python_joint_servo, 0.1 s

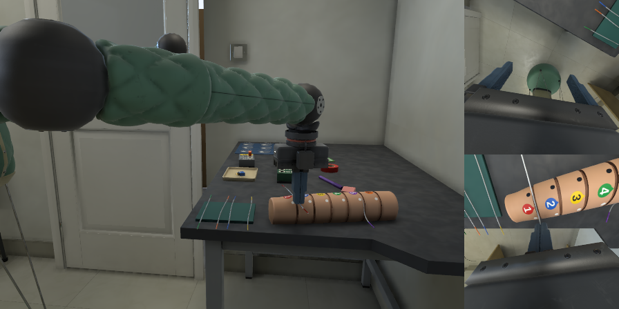R joints 91 32 -96 80 -89 84 -44, 922 -155 851, 0 0 -100, 100 3 0, 0. L joints 92 52 -81 125 96 -98 74, 616 179 989, 0 0 -100, 0 -100 0, 110. Torso joints 567. Camera 729 -882 1112, 6 98 -21, 100 -6 0
right.servo_j([1.583, 0.558, -1.682, 1.391, -1.548, 1.461, -0.770])
right.gripper.move(0.000)
left.servo_j([1.601, 0.901, -1.417, 2.187, 1.681, -1.704, 1.295])
left.gripper.move(0.110)
torso.move(0.567)

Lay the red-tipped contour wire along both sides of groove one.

right.servo_j([1.583, 0.556, -1.683, 1.390, -1.548, 1.462, -0.769])
right.gripper.move(0.016)
